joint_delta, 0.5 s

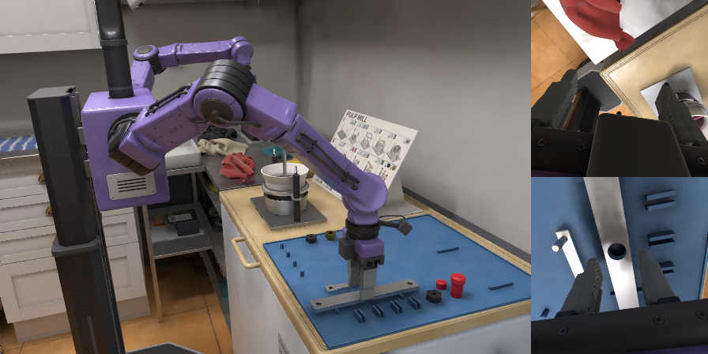R joints 138 48 -1 91 118 55 -14, 477 -485 43, -1 0 -100, -2 -100 0, 44. L joints 158 60 32 99 82 112 -148, 470 381 292, 0 0 -100, 71 -70 0, 94. Torso joints 687. Base. Camera 64 -1195 567, 27 91 -32, 95 -30 -5

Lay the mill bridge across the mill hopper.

R465510516492497469515500 B500500500
